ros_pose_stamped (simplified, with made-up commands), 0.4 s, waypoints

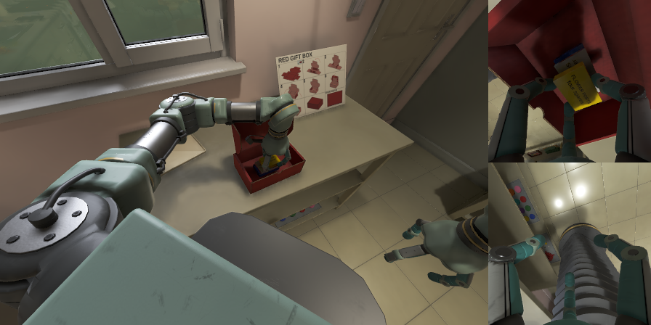R 349 -281 129, 0 0 -100, -100 -5 0, 85, tips 0 -51 147, 44 25 146, -43 25 146. L 509 133 65, -1 0 -100, 60 80 0, 54, tips 0 45 147, 26 -16 146, -25 -16 146. Base. Head 27 52. Camera 93 34 595, 55 29 -79, 46 -89 0
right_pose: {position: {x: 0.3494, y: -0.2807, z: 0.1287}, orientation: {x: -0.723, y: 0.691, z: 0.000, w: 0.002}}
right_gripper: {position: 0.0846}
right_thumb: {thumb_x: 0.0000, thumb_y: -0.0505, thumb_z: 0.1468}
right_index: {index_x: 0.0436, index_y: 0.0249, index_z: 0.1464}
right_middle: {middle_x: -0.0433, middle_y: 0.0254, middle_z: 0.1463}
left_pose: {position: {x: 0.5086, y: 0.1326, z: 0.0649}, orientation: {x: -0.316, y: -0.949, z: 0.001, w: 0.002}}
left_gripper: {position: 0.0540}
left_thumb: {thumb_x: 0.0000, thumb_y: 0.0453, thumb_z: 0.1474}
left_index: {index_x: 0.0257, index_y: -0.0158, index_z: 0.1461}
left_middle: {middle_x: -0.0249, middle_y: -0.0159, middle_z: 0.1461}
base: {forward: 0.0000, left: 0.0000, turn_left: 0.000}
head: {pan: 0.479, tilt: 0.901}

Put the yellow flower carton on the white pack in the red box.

right_pose: {position: {x: 0.3494, y: -0.2807, z: 0.1287}, orientation: {x: -0.723, y: 0.691, z: 0.000, w: 0.001}}
right_gripper: {position: 0.0848}
right_thumb: {thumb_x: 0.0000, thumb_y: -0.0506, thumb_z: 0.1468}
right_index: {index_x: 0.0438, index_y: 0.0248, index_z: 0.1463}
right_middle: {middle_x: -0.0436, middle_y: 0.0257, middle_z: 0.1467}
left_pose: {position: {x: 0.5091, y: 0.1328, z: 0.0523}, orientation: {x: -0.316, y: -0.949, z: 0.000, w: 0.000}}
left_gripper: {position: 0.0392}
left_thumb: {thumb_x: 0.0000, thumb_y: 0.0361, thumb_z: 0.1460}
left_index: {index_x: 0.0258, index_y: -0.0113, index_z: 0.1459}
left_middle: {middle_x: -0.0247, middle_y: -0.0113, middle_z: 0.1455}
base: {forward: 0.0002, left: -0.0002, turn_left: 0.000}
